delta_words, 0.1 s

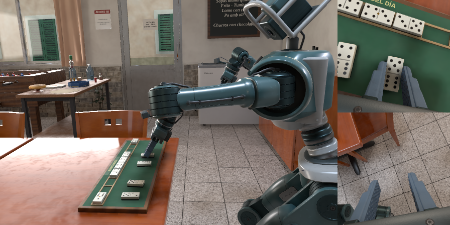R 230 241 1374, -48 87 12, 24 0 97, 44. L -94 402 1029, -51 86 1, 2 0 100, 24. Base. Camera 1187, -1 23 97, 100 3 0

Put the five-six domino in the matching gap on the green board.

R right 0 L left 2 up 18 near 4 cw 5 close 10
